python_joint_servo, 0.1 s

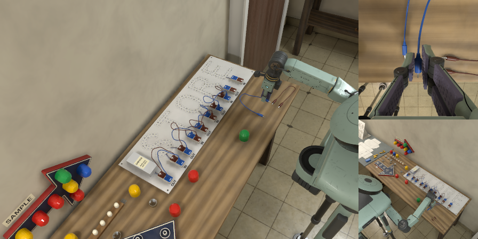R joints 103 101 -74 105 -76 96 6, 557 -357 905, 12 0 -99, -3 -100 0, 11. Torso joints 567. Base. Camera 250 716 2102, 39 -49 -78, -84 -54 -8
arm.servo_j([1.802, 1.756, -1.289, 1.826, -1.324, 1.675, 0.103])
arm.gripper.move(0.011)
torso.move(0.567)
base.move(0.000, 0.000, 0.000)

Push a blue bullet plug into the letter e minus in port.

arm.servo_j([1.863, 1.764, -1.158, 1.834, -1.281, 1.641, 0.086])
arm.gripper.move(0.010)
